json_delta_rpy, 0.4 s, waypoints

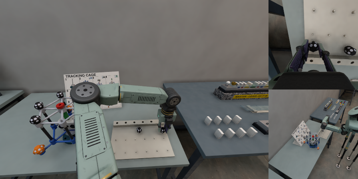R 560 -283 49, 0 -1 -100, 15 99 -1, 30. Base. Camera 242 -22 581, 81 -21 -55, -25 -97 0

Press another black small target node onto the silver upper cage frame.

{"arm": {"position": {"x": 11.6, "y": 124.7, "z": 67.0}, "rotation": {"roll": 0.4, "pitch": 0.1, "yaw": -6.7}, "grip": 0.00}}
